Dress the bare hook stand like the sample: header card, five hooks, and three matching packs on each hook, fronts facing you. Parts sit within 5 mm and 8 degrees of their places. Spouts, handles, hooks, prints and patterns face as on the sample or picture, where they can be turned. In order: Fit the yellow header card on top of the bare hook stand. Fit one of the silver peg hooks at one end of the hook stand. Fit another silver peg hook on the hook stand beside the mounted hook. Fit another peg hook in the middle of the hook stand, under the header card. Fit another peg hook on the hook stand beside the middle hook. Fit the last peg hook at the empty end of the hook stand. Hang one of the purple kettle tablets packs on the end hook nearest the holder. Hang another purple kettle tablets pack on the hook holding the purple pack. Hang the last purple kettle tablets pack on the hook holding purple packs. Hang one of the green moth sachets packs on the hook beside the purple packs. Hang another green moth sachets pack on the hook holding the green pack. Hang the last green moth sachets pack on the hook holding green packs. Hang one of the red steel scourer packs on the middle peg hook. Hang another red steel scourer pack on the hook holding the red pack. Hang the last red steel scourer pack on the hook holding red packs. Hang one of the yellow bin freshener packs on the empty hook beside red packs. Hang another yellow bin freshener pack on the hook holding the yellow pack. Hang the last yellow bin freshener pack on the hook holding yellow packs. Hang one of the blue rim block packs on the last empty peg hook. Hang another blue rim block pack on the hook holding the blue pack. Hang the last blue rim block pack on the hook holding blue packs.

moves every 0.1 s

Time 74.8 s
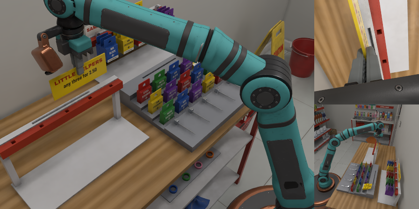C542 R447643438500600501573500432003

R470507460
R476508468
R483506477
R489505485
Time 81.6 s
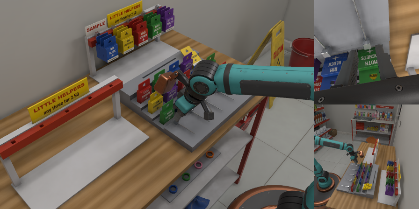C542 R529694448475594525431501427030

hold
hold
hold
R499505501501500500500
R497511502
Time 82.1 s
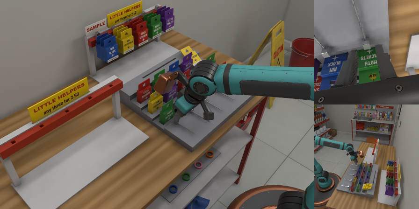C542 R528694447475594525431501427030

R495518504
R495521505500501500500
R496519504
R498513503
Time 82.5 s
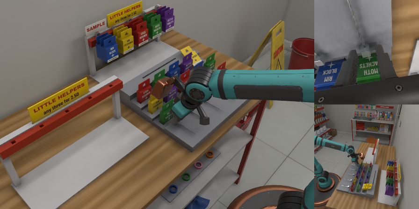C542 R526701449476593526431502428030

R499506502
R500502501
hold
R501499499500500500470
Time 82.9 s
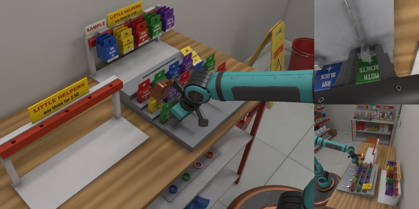C542 R526703450475593526431502428030

hold
hold
hold
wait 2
R501491499
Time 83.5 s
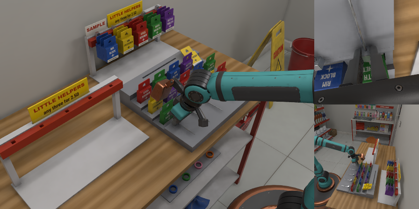C542 R526703450476593526431502428013

R501481499
R499466497
R496455494
R486450489
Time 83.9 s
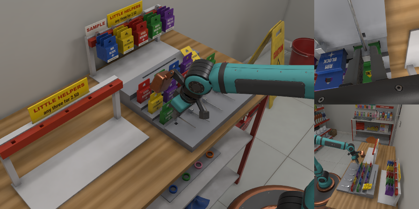C542 R525691448475593526431502428013

R475451484
R461460479
R451468475
R446475472499500500500
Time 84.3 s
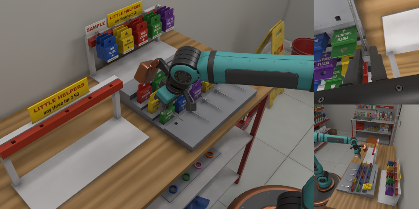C542 R511678441476594526431502428013

R445477471
R444478471499499500500
R444478472499499500500
R444480472
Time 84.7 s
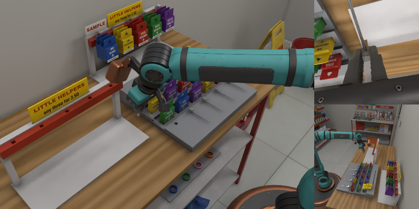C542 R491670430476594525431502428013

R444480472499500500500
R444481471
R443481471499500499500
R443482471
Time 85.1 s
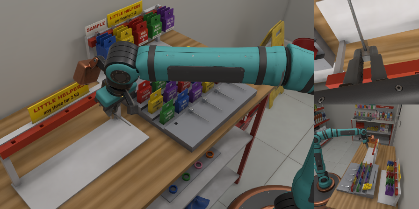C542 R471664420477594524431502428013

R443483472499500500500
R443484472499500500500
R443484472498500500500
R443486471
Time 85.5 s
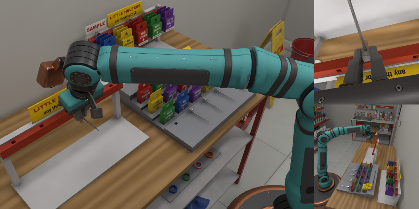C542 R450658409478595523431502428013

R443487471
R443488471
R443489472499500500500
R445492473
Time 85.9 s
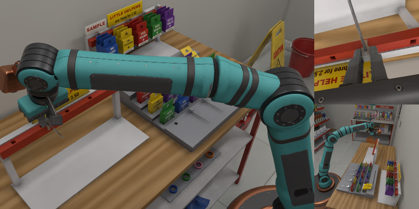C542 R429654399479595522431501428013

R449494475
R457496479
R465497482499500500500
R475497488
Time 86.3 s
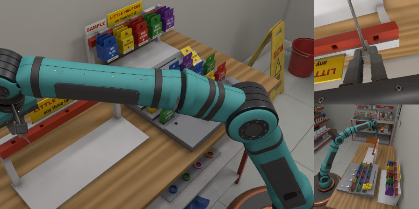C542 R414653391479595521431501428013

R483498492
R491498496
hold
hold
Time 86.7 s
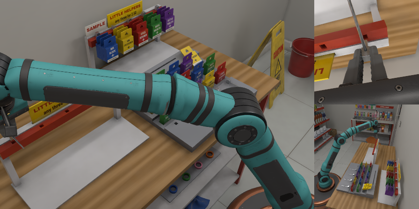C542 R410653389479596521431501428013

R502498500
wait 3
R502498501
hold
hold
R502503501500499500500
R502508501
R502513501
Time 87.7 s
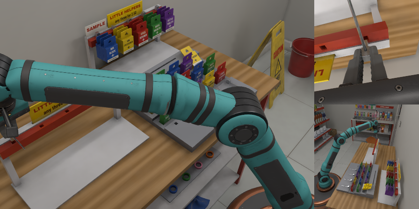C542 R411655389479596521431501427013

R502515501501500501500
R502515500501500502500
R502513500502500502500
R502508501
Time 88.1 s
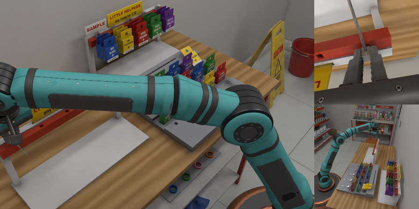C542 R411660389477595522431500427013

hold
hold
hold
R502499501500500500517
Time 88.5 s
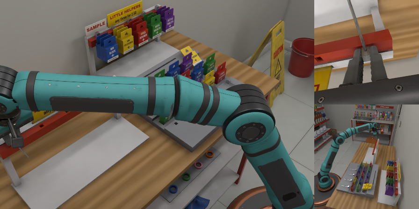C542 R411662389477595522431500427013

hold
hold
hold
R502494499
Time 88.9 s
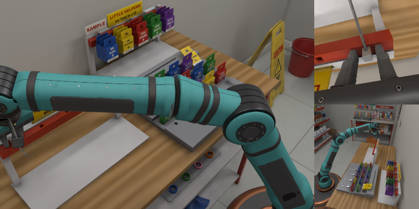C542 R411662389477595522431500427030

R504486497
R509477497
R516469498
R525469503
